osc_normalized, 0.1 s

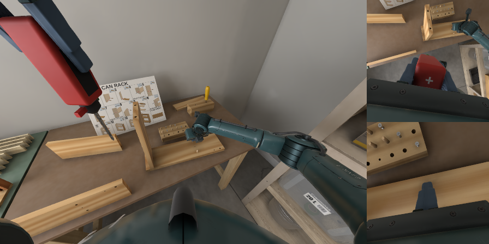R 551 -56 48, 38 11 -92, 29 -96 0, 0. L 293 165 521, 28 -4 -96, -8 -100 2, 42. Base. Head 0 42. Camera 110 0 571, 74 0 -67, 0 -100 0

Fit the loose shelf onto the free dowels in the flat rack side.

[0.000, 0.000, 0.000, -0.005, 0.004, 0.000, 1.00, 0.000, 0.000, 0.000, 0.000, 0.000, 0.000, 0.42, 0.000, 0.000, 0.000, 0.000, 0.000]
